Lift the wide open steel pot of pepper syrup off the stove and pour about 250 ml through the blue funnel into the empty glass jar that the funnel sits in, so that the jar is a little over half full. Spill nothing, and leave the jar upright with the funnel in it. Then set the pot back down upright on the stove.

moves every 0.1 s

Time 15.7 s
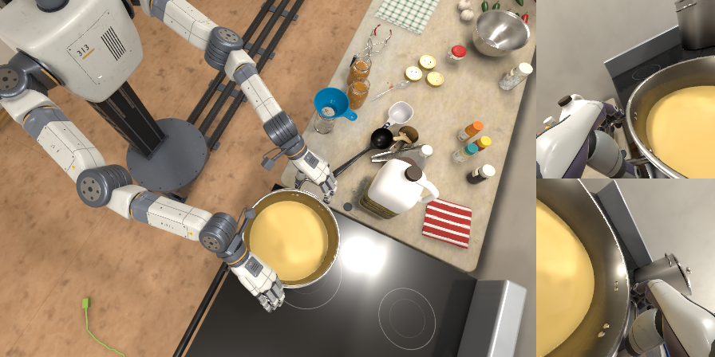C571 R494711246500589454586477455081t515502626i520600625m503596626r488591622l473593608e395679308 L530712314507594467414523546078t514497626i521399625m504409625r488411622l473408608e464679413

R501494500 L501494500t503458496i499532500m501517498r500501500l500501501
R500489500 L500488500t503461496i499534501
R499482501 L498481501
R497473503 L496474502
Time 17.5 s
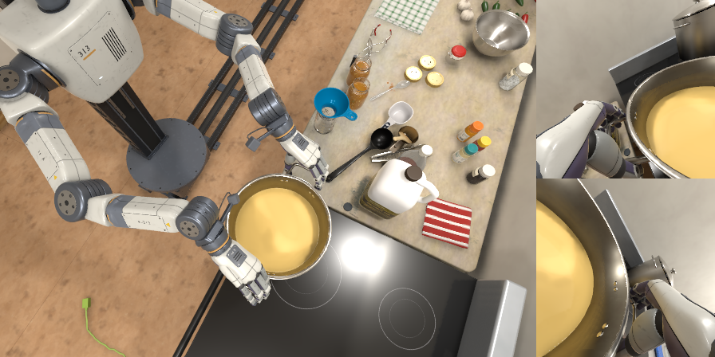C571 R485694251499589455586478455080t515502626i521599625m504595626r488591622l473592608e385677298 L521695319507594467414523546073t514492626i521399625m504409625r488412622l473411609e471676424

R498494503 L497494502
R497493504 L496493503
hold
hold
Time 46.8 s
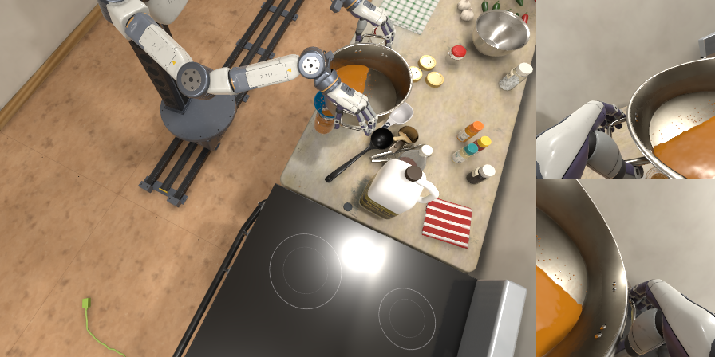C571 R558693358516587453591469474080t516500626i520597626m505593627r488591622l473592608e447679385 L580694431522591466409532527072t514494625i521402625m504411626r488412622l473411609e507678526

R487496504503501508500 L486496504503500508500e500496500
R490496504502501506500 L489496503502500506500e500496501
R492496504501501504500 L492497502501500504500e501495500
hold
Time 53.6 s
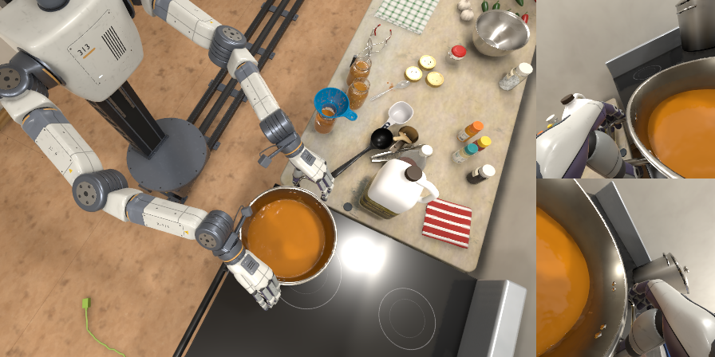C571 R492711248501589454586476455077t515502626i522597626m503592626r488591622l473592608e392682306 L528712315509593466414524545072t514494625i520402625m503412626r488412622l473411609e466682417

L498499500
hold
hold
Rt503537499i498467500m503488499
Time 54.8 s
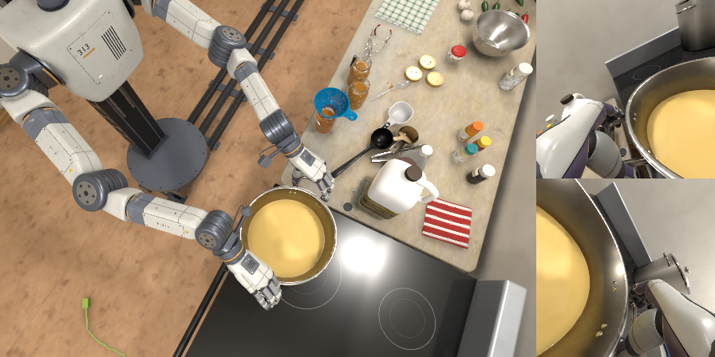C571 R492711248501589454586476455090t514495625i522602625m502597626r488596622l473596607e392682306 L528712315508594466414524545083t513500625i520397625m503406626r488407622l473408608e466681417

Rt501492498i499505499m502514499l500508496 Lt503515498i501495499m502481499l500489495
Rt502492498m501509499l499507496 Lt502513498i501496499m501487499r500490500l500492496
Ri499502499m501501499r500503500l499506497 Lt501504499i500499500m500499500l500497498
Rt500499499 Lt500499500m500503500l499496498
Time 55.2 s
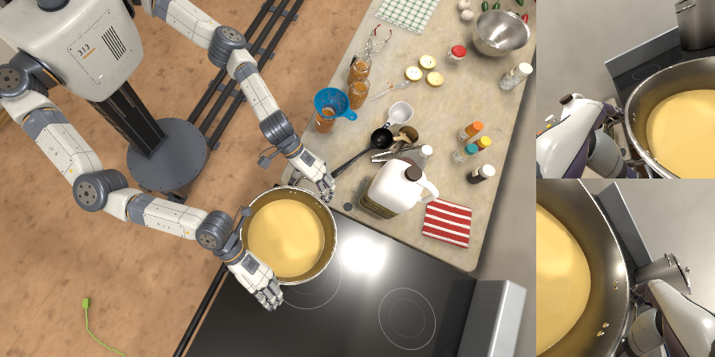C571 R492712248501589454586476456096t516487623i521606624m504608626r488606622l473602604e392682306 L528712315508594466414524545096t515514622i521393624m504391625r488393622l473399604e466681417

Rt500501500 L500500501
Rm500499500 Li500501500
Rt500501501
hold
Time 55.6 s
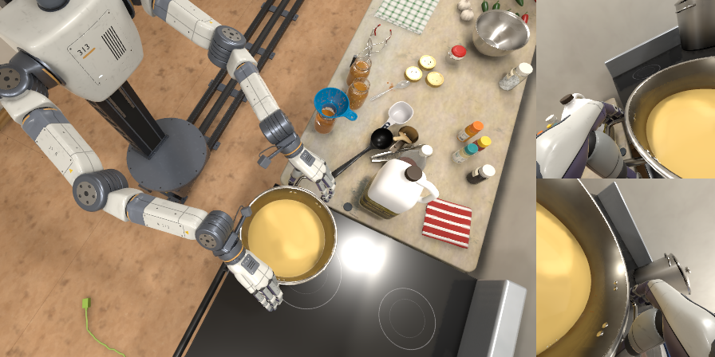C571 R492712248501589454586476455096t515488623i521605624m504606625r488607622l472604602e392682306 L527712315508594466414524545096t515512623i521395624m504393625r488393622l472396602e466681417

Ri501502499
hold
hold
hold
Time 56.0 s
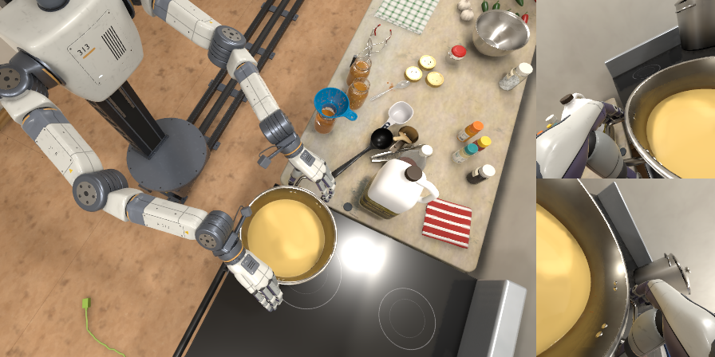C571 R492712248501589454586476455096t515488623i521605625m504606625r488607622l472604602e392682306 L527712315508594466414524545096t515512623i521394624m504393625r488393622l472396602e466681417

R500500499i500503499
Ri500504499 L501499500
hold
R501498500i500501500 L500498499
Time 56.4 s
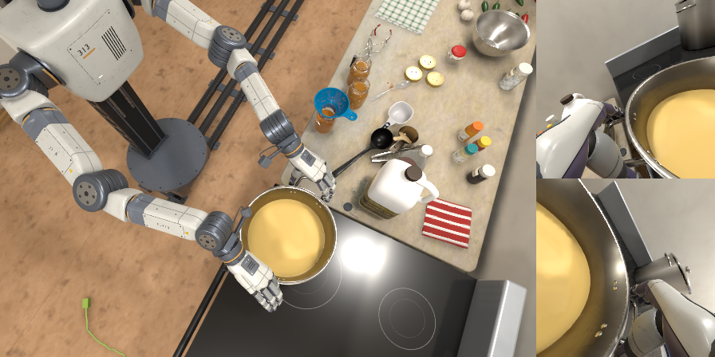C571 R492712247500589454586477455096t515488623i521607624m504606625r488607622l472604602e392682306 L528712315508594466414524545096t515512623i521394624m504393625r488393622l472396602e466681417

Ri500499500
L500499500
R500499500
R501499500 L501499500
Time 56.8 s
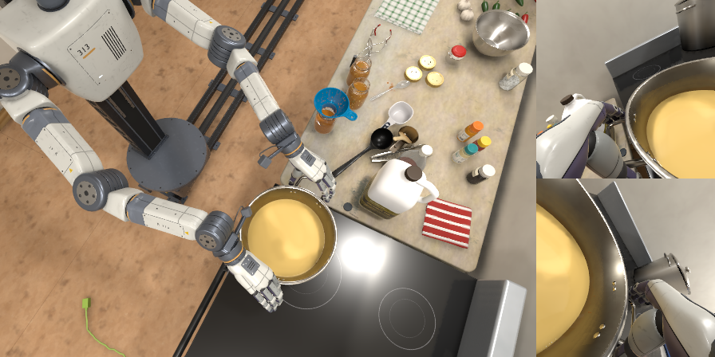C571 R492711247501589454586477455096t515488623i521605624m504606625r488607622l472604602e392681306 L528712315508594466414524545096t515512623i521394624m504393625r488393622l472396602e466681417

R501498500 L501498500
R500494501 L500493500
R500487501 L499488500
R498477501 L499478502
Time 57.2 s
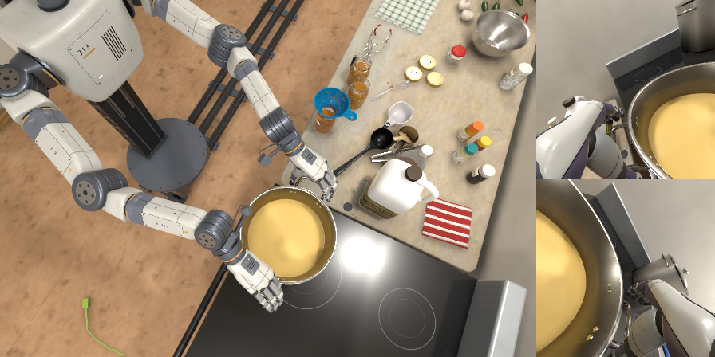C571 R492708247500589454586477455096t515488623i521605624m504606625r488607622l472604602e393680306 L528709315508594466414524545096t515512623i521394624m504393625r488393622l472396602e466680416

R497468502 L497469503
R491462506 L493462508e510484512
R485460511 L487460514
R478463516e479493482 L482463522
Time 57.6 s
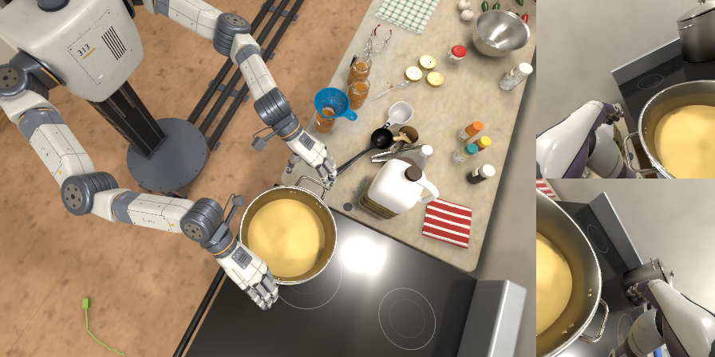C571 R487691251501589454586476455096t515488623i521605624m504606625r488607622l472604602e389676302 L524692319508594466414524545096t515512623i521394624m504393625r488393622l472396602e470674422

R473469521 L477470526
R468477524 L473477530
R465484526 L471484533
R464490527 L471490534
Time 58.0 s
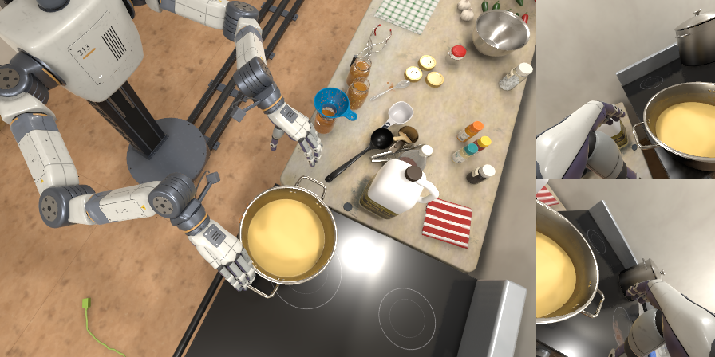C571 R473681262501589454586476456096t515488623i521606624m504606625r488607622l472604602e377677294 L512682333509594466414524545096t515512623i521394624m504393625r488393622l472396602e476675435

R466493526 L472493532
R473496521 L477496526
R480498515 L483498519e504501518
R490500508 L491500509
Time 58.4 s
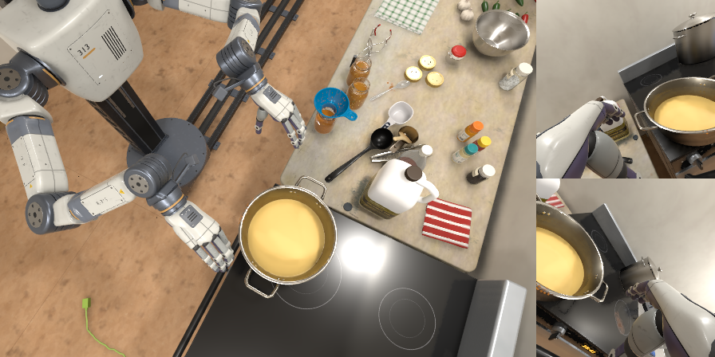C571 R462679270501589454586476456096t515488623i521606624m504606625r488607622l472604602e368680290 L503680343509594466414524545096t515512623i521394624m504393625r488393622l472396602e479678446

hold
L500501500
hold
hold
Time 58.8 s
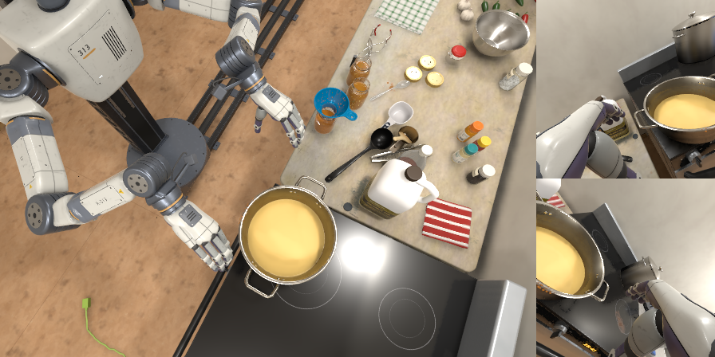C571 R462680270501589454586477455096t515488623i521606624m504606625r488607622l472604602e368680290 L503681343508594466414524545096t515512623i521394624m504393625r488393622l472396602e479678446

hold
R500501500 L501501499
R501502499 L502502498
R501502499
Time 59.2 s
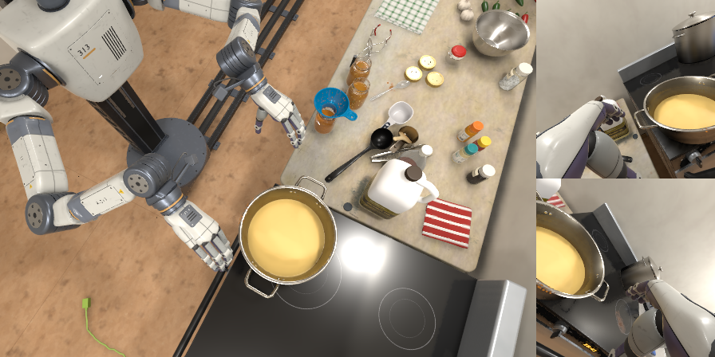C571 R462680270501589454586477455096t515488623i521606624m504606625r488607622l472604602e368680290 L503681343508594466414524545096t515512623i521394624m504393625r488393622l472396602e479678446

hold
hold
R500500500
hold
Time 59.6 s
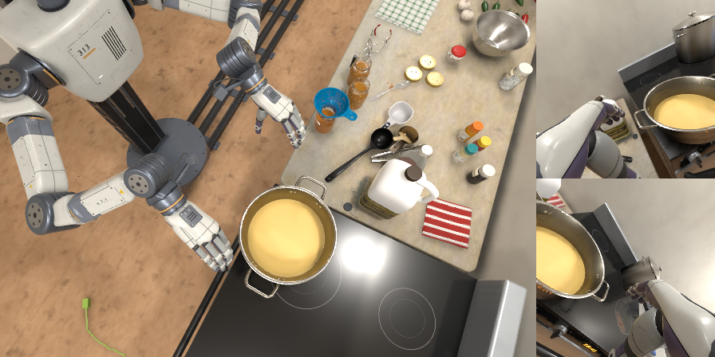C571 R462680270501589454586477455096t515488623i521606624m504606625r488607622l472604602e368680290 L503681343508594466414524545096t515512623i521394624m504393625r488393622l472396602e479678446

hold
hold
hold
hold
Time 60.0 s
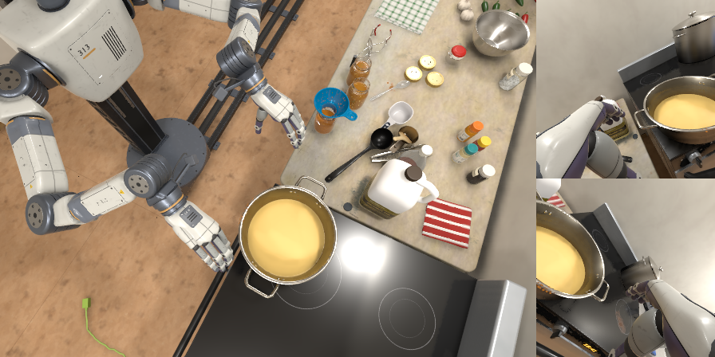C571 R462680270501589454586477455096t515488623i521606624m504606625r488607622l472604602e368680290 L503681343508594466414524545096t515512623i521394624m504393625r488393622l472396602e479678446

hold
hold
hold
hold
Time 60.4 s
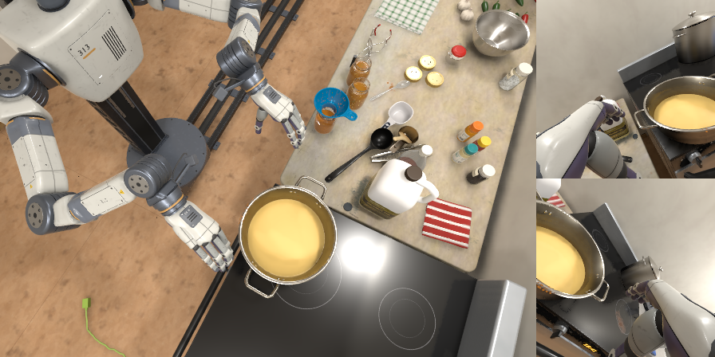C571 R462680270501589454586477455096t515488623i521606624m504606625r488607622l472604602e368680290 L503681343508594466414524545096t515512623i521394624m504393625r488393622l472396602e479678446

hold
hold
hold
hold
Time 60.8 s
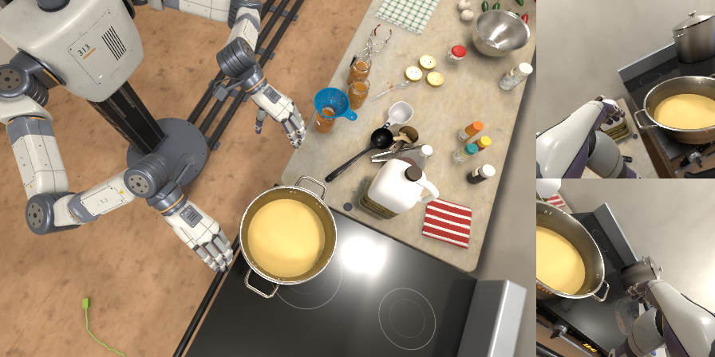C571 R462680270501589454586477455096t515488623i521606624m504606625r488607622l472604602e368680290 L503681343508594466414524545096t515512623i521394624m504393625r488393622l472396602e479678446

hold
hold
hold
hold
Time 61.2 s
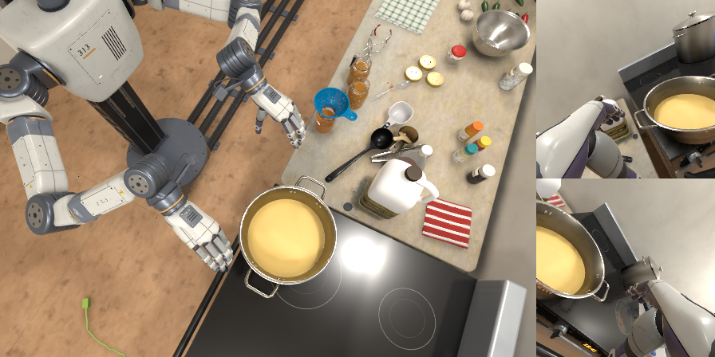C571 R462680270501589454586477455096t515488623i521606624m504606625r488607622l472604602e368680290 L503681343508594466414524545096t515512623i521394624m504393625r488393622l472396602e479678446

hold
hold
hold
hold
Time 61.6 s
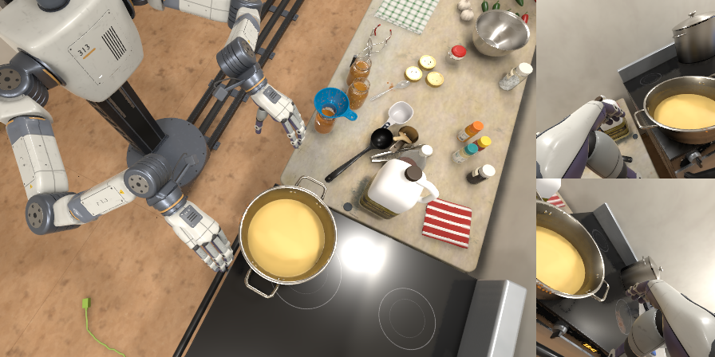C571 R462680270501589454586477455096t515488623i521606624m504606625r488607622l472604602e368680290 L503681343508594466414524545096t515512623i521394624m504393625r488393622l472396602e479678446

done
